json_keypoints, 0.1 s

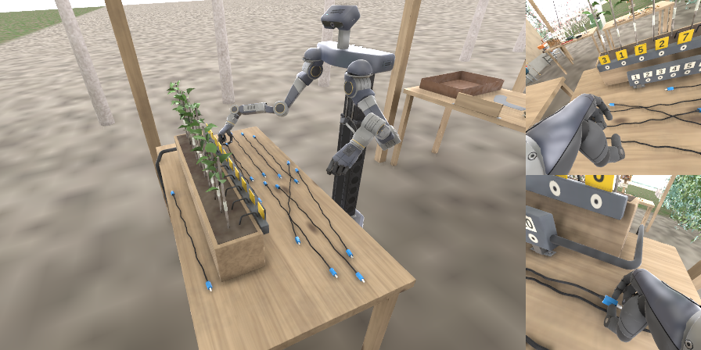R 652 -300 22, 1 39 -92, 100 -2 0, 3, tips 18 33 107, 18 58 108, 6 44 64, -10 42 58, -22 41 52. L 421 538 225, 10 -28 -96, -94 -34 0, 16, tips 17 -25 107, 17 -69 107, 6 -44 74, -10 -40 66, -21 -39 60. Base. Camera 1034 1327 854, -30 -78 -55, -92 39 -5
{"right": {"points": [651.5, -347.2, 131.8, 640.8, -299.7, 21.5, 663.8, -300.2, 21.5], "thumb": [18.0, 32.7, 106.9], "index": [18.3, 57.7, 108.4], "middle": [6.3, 43.8, 64.2], "ring": [-9.8, 41.8, 57.6], "little": [-21.8, 41.4, 52.4]}, "left": {"points": [409.1, 570.9, 340.1, 404.1, 531.5, 225.4, 438.2, 543.9, 225.4], "thumb": [16.9, -24.9, 106.5], "index": [17.1, -68.6, 107.3], "middle": [6.3, -43.7, 74.5], "ring": [-9.9, -40.0, 66.2], "little": [-21.5, -39.2, 59.7]}, "base": [0.0, 0.0, 0.000]}

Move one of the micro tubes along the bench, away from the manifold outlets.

{"right": {"points": [651.7, -397.3, 130.4, 642.7, -350.2, 19.9, 662.7, -350.7, 19.9], "thumb": [18.0, 38.6, 103.6], "index": [19.8, 50.0, 104.2], "middle": [6.3, 44.8, 63.2], "ring": [-9.8, 42.8, 55.6], "little": [-21.7, 41.5, 52.1]}, "left": {"points": [409.0, 571.1, 340.1, 403.9, 531.6, 225.4, 438.0, 544.0, 225.4], "thumb": [16.8, -25.1, 106.1], "index": [16.8, -68.6, 107.3], "middle": [6.3, -43.8, 74.2], "ring": [-10.0, -40.5, 66.2], "little": [-21.2, -39.2, 59.5]}}
